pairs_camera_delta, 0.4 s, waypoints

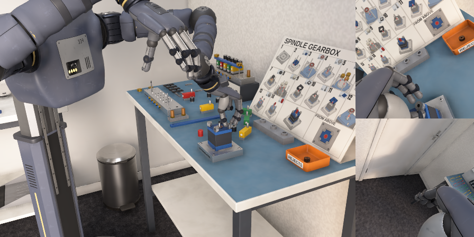R -15 -101 747, 5 92 38, 87 14 -47, 96, tips 15 -12 123, 21 106 124, 4 106 125, -13 107 122, -28 104 102. L 164 9 1168, 5 93 37, -86 23 -45, 16, tips 15 -31 125, 24 -62 125, 6 -62 126, -10 -40 66, -22 -39 60. Base. Camera 575, -5 -92 -38

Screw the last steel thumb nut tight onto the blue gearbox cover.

R: position x=+0 y=+0 z=+0 | L: position x=-1 y=+4 z=+1 rotation rx=-1.0 ry=-28.0 rz=-11.1 grip=-1 thumb thumb_x=+0 thumb_y=+0 thumb_z=+0 index index_x=+0 index_y=+0 index_z=-1 ring ring_x=+0 ring_y=+0 ring_z=+0 little little_x=+0 little_y=+0 little_z=+0 | base forward=+0 left=+0 turn_left=+0.0
